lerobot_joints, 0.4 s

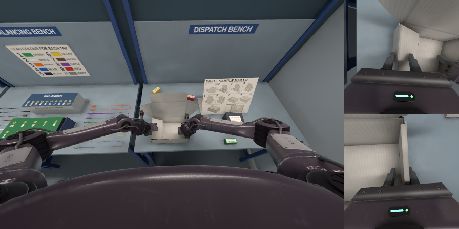R joints 46 30 -92 84 -42 -52 121, 456 -116 21, 36 -11 -93, 1 -99 12, 34. L joints 46 47 -88 101 -32 -36 120, 454 114 84, 38 -22 -90, 2 -97 24, 39. Torso joints 944. Base. Camera 120 -1 791, 53 -2 -85, -3 -100 0
{"right_j1.pos": 46.5, "right_j2.pos": 29.8, "right_j3.pos": -92.0, "right_j4.pos": 83.8, "right_j5.pos": -41.6, "right_j6.pos": -52.2, "right_j7.pos": 121.4, "right_grip.pos": 31, "left_j1.pos": 46.4, "left_j2.pos": 46.7, "left_j3.pos": -87.7, "left_j4.pos": 100.6, "left_j5.pos": -31.5, "left_j6.pos": -36.3, "left_j7.pos": 120.3, "left_grip.pos": 35, "t1.pos": 944.3, "forward.pos": 0.0, "left.pos": 0.0, "turn_left.pos": 0.0}

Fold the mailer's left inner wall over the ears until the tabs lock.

{"right_j1.pos": 46.4, "right_j2.pos": 29.6, "right_j3.pos": -93.9, "right_j4.pos": 82.6, "right_j5.pos": -38.1, "right_j6.pos": -52.1, "right_j7.pos": 120.2, "right_grip.pos": 31, "left_j1.pos": 47.3, "left_j2.pos": 35.5, "left_j3.pos": -91.2, "left_j4.pos": 91.5, "left_j5.pos": -35.7, "left_j6.pos": -51.0, "left_j7.pos": 120.1, "left_grip.pos": 26, "t1.pos": 944.0, "forward.pos": 0.0, "left.pos": 0.1, "turn_left.pos": 0.0}
